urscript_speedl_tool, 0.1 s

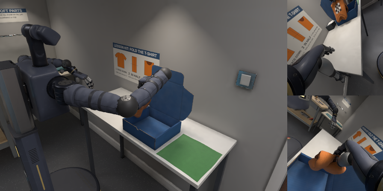R -4 502 1050, -20 96 19, -68 -27 68, 0, tips 8 50 120, 18 57 126, 2 60 128, -12 49 122, -27 51 109. L -453 616 1371, 16 99 -5, -96 16 21, 96, tips 15 12 123, 21 -106 124, 4 -106 125, -12 -107 122, -28 -101 104. Base. Camera 1549, 1 44 90, 100 -1 0

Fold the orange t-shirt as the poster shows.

speedl(in_tool([0.001, -0.095, 0.006, -0.13, 0.00, 0.01]), a=5) # right
rq_move(255) # right
set_thumb([0.000, 0.000, 0.000]) # right
set_index([0.000, 0.000, 0.000]) # right
set_middle([0.000, 0.000, 0.000]) # right
set_ring([0.000, 0.000, 0.000]) # right
set_little([0.000, 0.000, 0.000]) # right
speedl(in_tool([0.000, 0.000, 0.000, 0.00, 0.00, 0.00]), a=5) # left
rq_move(0) # left
set_thumb([0.000, 0.000, 0.000]) # left
set_index([0.000, 0.000, 0.000]) # left
set_middle([0.000, 0.000, 0.000]) # left
set_ring([0.000, 0.000, 0.000]) # left
set_little([0.000, 0.000, 0.000]) # left
set_base([0.000, 0.000, 0.00])
